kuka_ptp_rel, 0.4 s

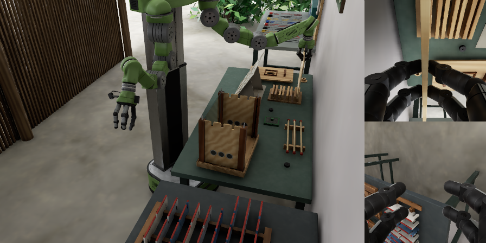R joints 62 -11 73 70 140 119 -40, 330 -664 354, 27 -51 -82, -39 72 -57, 46, tips 18 -31 147, 18 31 147, -18 31 147, -18 -31 147. L joints 40 51 10 54 106 139 103, 496 651 301, -15 31 -94, -91 -41 1, 0, tips 18 7 146, 18 -8 146, -18 -8 146, -18 7 146. Torso joints 733. Base. Camera 1314 -1287 1085, -60 59 -54, 72 69 -4

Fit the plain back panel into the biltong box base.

R: GRIP(46.1)
L: PTP_REL {A1 0.07, A2 0.20, A3 1.41, A4 -0.37, A5 -1.86, A6 2.28, A7 -2.24}
